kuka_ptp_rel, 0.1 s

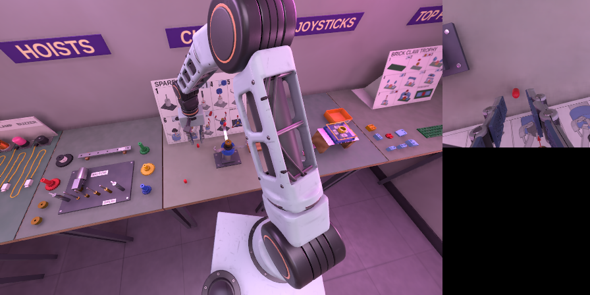R joints -30 39 9 99 -9 43 26, 436 310 911, 0 0 -100, -31 95 0, 34. Torso joints 395. Camera -9 143 1520, 56 6 -83, 11 -99 0

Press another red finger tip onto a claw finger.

; hold
